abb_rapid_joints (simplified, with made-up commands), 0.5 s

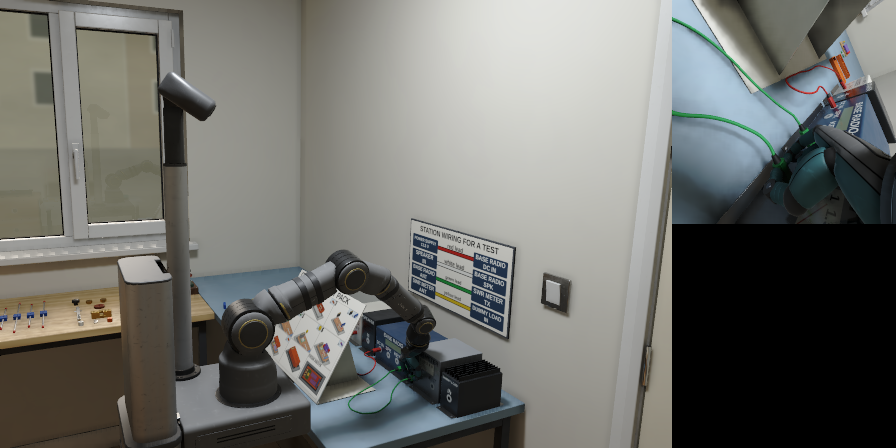R joints 4 60 13 71 18 41 -110, 584 96 33, 24 -24 -94, -5 97 -26, 3, tips 19 28 90, 15 50 92, 6 37 52. Torso joints 588. Base. Camera -283 -1142 760, 43 88 -18, 90 -44 2
MoveAbsJ [3.6,59.7,12.8,71.3,18.1,40.7,-109.8], v10, fine, tool0;
g_MoveTo 3.2;
Set_thumb [19.1,28.0,90.1];
Set_index [14.9,50.2,92.5];
Set_middle [5.7,37.4,52.5];
Set_torso [587.6];
Set_base [0.0,0.0,0.0];

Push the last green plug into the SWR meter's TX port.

MoveAbsJ [3.6,59.5,12.6,71.8,18.4,40.1,-108.7], v10, fine, tool0;
g_MoveTo 13.9;
Set_thumb [18.1,19.8,91.0];
Set_index [14.4,58.3,91.4];
Set_middle [5.7,36.9,56.0];
Set_base [-0.1,0.1,0.0];
